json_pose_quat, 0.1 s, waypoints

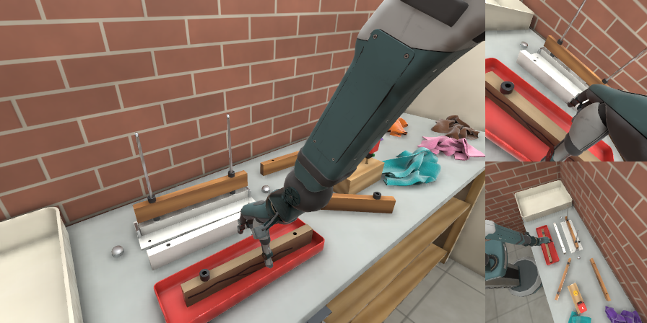R 481 92 80, -1 8 -100, 100 7 0, 69, tips 15 -10 124, 16 104 124, 6 43 81. Base. Camera 105 299 527, 79 -39 -48, -46 -89 -3
{"arm": {"position": [0.481, 0.092, 0.080], "rotation": [0.031, -0.683, -0.729, -0.025], "gripper": 0.069, "thumb": [0.015, -0.010, 0.124], "index": [0.016, 0.104, 0.124], "middle": [0.006, 0.043, 0.081]}, "base": [0.000, 0.000, 0.000]}

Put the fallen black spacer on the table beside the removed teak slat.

{"arm": {"position": [0.481, 0.092, 0.079], "rotation": [0.027, -0.684, -0.728, -0.030], "gripper": 0.071, "thumb": [0.015, -0.012, 0.123], "index": [0.016, 0.105, 0.124], "middle": [0.006, 0.043, 0.075]}}
